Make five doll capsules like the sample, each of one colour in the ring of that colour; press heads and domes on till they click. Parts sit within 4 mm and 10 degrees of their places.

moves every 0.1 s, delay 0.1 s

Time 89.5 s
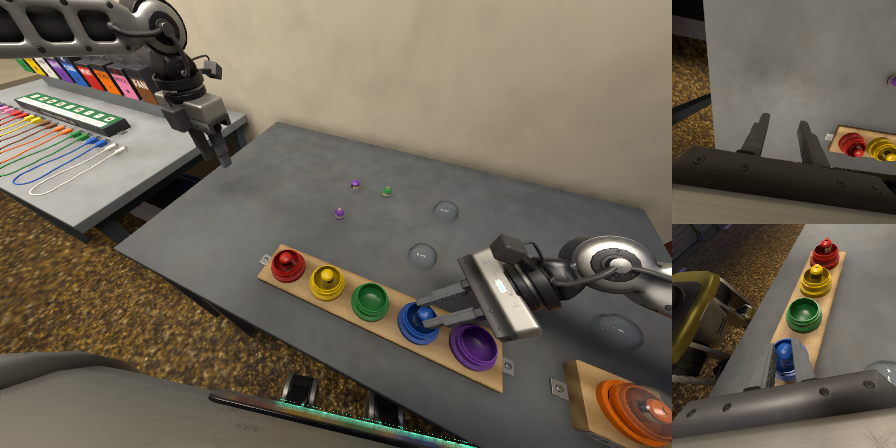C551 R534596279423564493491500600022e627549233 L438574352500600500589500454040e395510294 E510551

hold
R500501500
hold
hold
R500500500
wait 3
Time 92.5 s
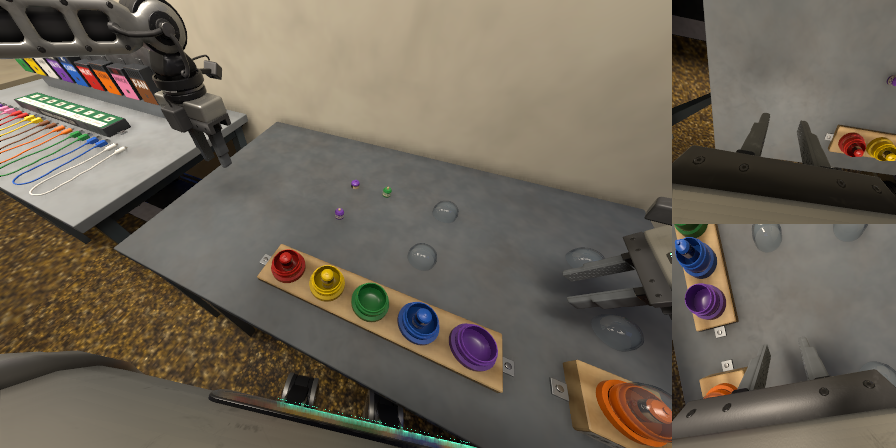C551 R603592289467593518548500588040e628526209 L438574352500600500589500454040e395510294 E510551

R558508506493515489500
R558508506493515489500
R558507506492514490500
R558507506492514491500
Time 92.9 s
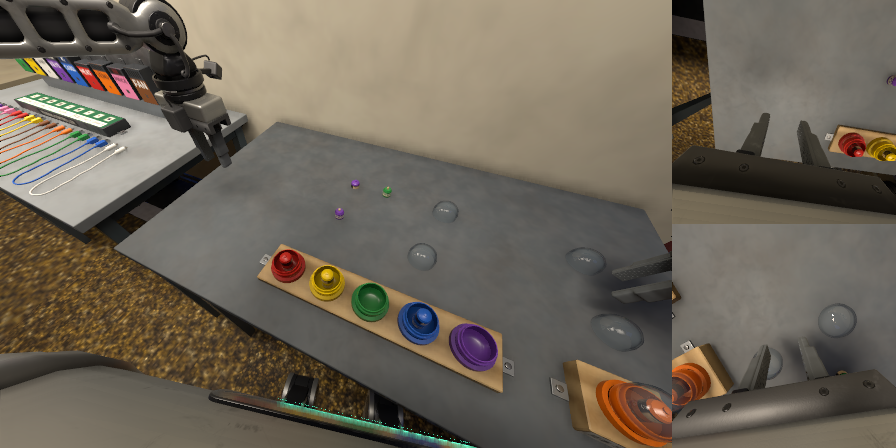C551 R624595291483598514564500577040e629528212 L438574352500600500589500454040e395510294 E510551

R558509505491515491500
R555510505491514491500
R544511504493511493500
R531511503495508495500e499511518
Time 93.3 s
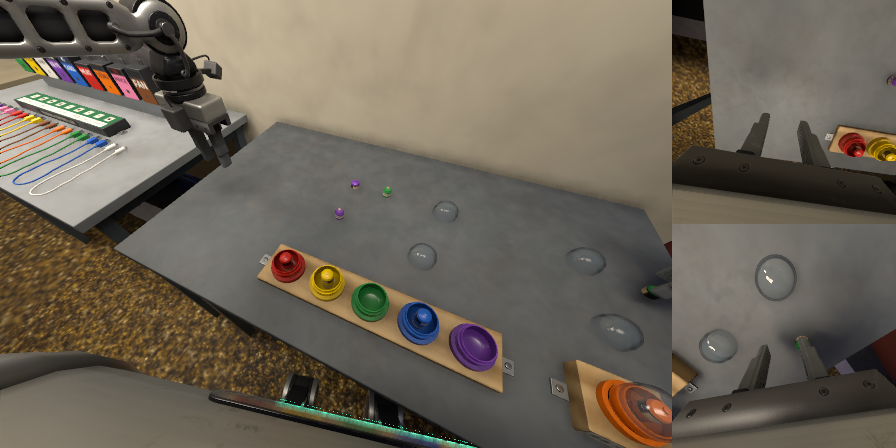C551 R648599293496600503579501562040e629536221 L438574352500600500589500454040e395510294 E510551

R516507502497504497500e499504510
hold
hold
hold
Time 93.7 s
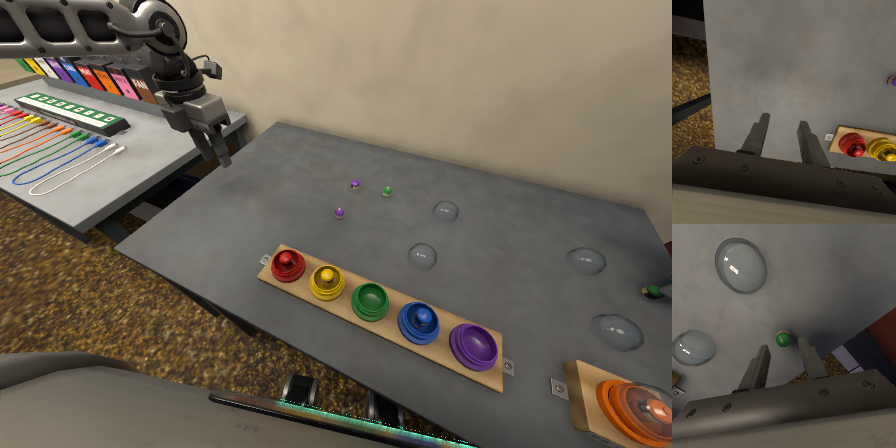C551 R654601294500600500582500557040e629539227 L438574352500600500589500454040e395510294 E510551

R500511500
R500522500
R500520499
R500511500
